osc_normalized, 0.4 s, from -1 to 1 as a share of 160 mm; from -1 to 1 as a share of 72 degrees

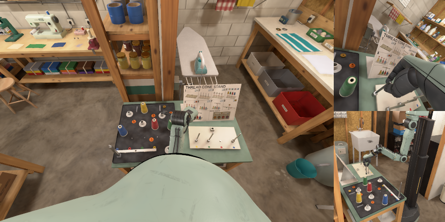R 565 -19 1018, 7 -2 -100, 90 -43 7, 0, tips 19 45 149, 22 67 150, 8 54 76, -14 51 68. Base. Head 12 54. Camera 101 14 1747, 57 12 -81, 20 -98 0

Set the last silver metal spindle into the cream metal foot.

[0.029, -0.571, 0.023, 0.000, 0.001, -0.057, 1.00, 0.000, 0.000, 0.000, 0.000, 0.000, 0.000, 0.000, 0.000, 0.000, 0.000, 0.000, 0.000, 0.000, 0.000, 0.000, 0.000, 0.000]
